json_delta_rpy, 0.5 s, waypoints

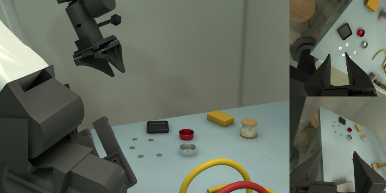R 254 -229 163, 38 80 -47, 87 -13 48, 75. L 334 169 164, 33 -19 -92, 75 -54 38, 35. Camera 273 -726 414, 14 93 -34, 99 -16 -4

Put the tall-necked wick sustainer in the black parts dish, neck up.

{"right": {"position": {"x": -0.1, "y": -0.1, "z": 0.0}}, "left": {"position": {"x": 59.8, "y": -53.1, "z": -25.0}, "rotation": {"roll": -6.5, "pitch": 9.1, "yaw": 17.6}, "grip": 0.25}}
